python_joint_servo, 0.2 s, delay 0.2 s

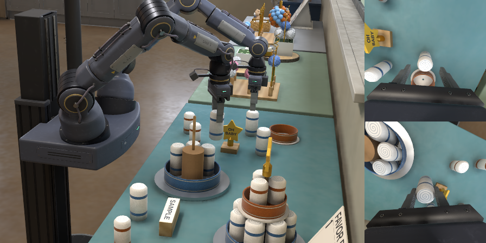R joints -20 50 21 85 -36 64 31, 467 39 163, 0 0 -100, -41 91 0, 45. L joints 5 44 -5 73 -19 61 0, 571 301 131, 0 0 -100, 1 100 0, 76. Torso joints 514. Base. Camera 679 -1606 781, -19 91 -36, 98 21 3
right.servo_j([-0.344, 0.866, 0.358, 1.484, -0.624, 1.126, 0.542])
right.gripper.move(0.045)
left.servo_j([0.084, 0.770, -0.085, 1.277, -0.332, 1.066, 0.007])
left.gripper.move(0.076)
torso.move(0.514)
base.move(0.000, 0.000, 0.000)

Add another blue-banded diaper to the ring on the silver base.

right.servo_j([-0.256, 0.615, 0.439, 1.757, -0.587, 1.122, 0.366])
right.gripper.move(0.040)
